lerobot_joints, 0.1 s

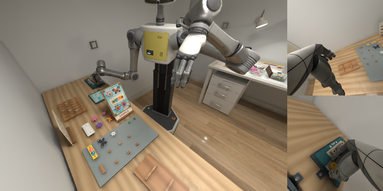R joints 5 0 28 117 -35 -99 50, 372 -541 50, 0 0 -100, 1 -100 0, 31, tips 15 27 134, 25 75 136, 7 74 135, -11 43 71. L joints 55 71 -15 121 73 -103 50, 593 358 473, 0 0 -100, -100 0 0, 104, tips 9 10 133, 25 -112 135, 7 -113 135, -11 -113 131. Torso joints 794. Base. Camera 1015 461 712, -65 -43 -63, -53 85 -4
{"right_j1.pos": 4.7, "right_j2.pos": 0.0, "right_j3.pos": 28.4, "right_j4.pos": 116.8, "right_j5.pos": -34.8, "right_j6.pos": -99.2, "right_j7.pos": 49.8, "right_grip.pos": 30, "right_thumb_x.pos": 14.7, "right_thumb_y.pos": 26.9, "right_thumb_z.pos": 134.1, "right_index_x.pos": 25.5, "right_index_y.pos": 74.9, "right_index_z.pos": 135.5, "right_middle_x.pos": 6.8, "right_middle_y.pos": 73.7, "right_middle_z.pos": 135.3, "right_ring_x.pos": -10.8, "right_ring_y.pos": 43.5, "right_ring_z.pos": 71.1, "left_j1.pos": 55.2, "left_j2.pos": 71.1, "left_j3.pos": -14.9, "left_j4.pos": 121.3, "left_j5.pos": 73.2, "left_j6.pos": -102.9, "left_j7.pos": 50.1, "left_grip.pos": 100, "left_thumb_x.pos": 8.8, "left_thumb_y.pos": 9.9, "left_thumb_z.pos": 133.1, "left_index_x.pos": 24.9, "left_index_y.pos": -112.5, "left_index_z.pos": 134.8, "left_middle_x.pos": 6.5, "left_middle_y.pos": -112.6, "left_middle_z.pos": 135.3, "left_ring_x.pos": -11.3, "left_ring_y.pos": -113.2, "left_ring_z.pos": 131.3, "t1.pos": 794.3, "forward.pos": 0.0, "left.pos": 0.0, "turn_left.pos": 0.0}

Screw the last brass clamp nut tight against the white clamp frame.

{"right_j1.pos": 4.7, "right_j2.pos": 0.0, "right_j3.pos": 28.6, "right_j4.pos": 116.7, "right_j5.pos": -34.5, "right_j6.pos": -99.0, "right_j7.pos": 49.9, "right_grip.pos": 22, "right_thumb_x.pos": 15.7, "right_thumb_y.pos": 31.9, "right_thumb_z.pos": 134.0, "right_index_x.pos": 25.5, "right_index_y.pos": 67.2, "right_index_z.pos": 135.5, "right_middle_x.pos": 6.8, "right_middle_y.pos": 69.1, "right_middle_z.pos": 135.3, "right_ring_x.pos": -10.8, "right_ring_y.pos": 43.5, "right_ring_z.pos": 71.2, "left_j1.pos": 55.2, "left_j2.pos": 71.1, "left_j3.pos": -14.9, "left_j4.pos": 121.3, "left_j5.pos": 73.2, "left_j6.pos": -102.9, "left_j7.pos": 50.1, "left_grip.pos": 100, "left_thumb_x.pos": 8.8, "left_thumb_y.pos": 9.9, "left_thumb_z.pos": 133.1, "left_index_x.pos": 24.9, "left_index_y.pos": -112.5, "left_index_z.pos": 134.8, "left_middle_x.pos": 6.5, "left_middle_y.pos": -112.6, "left_middle_z.pos": 135.3, "left_ring_x.pos": -11.3, "left_ring_y.pos": -113.2, "left_ring_z.pos": 131.3, "t1.pos": 794.1, "forward.pos": 0.0, "left.pos": -0.1, "turn_left.pos": 0.0}
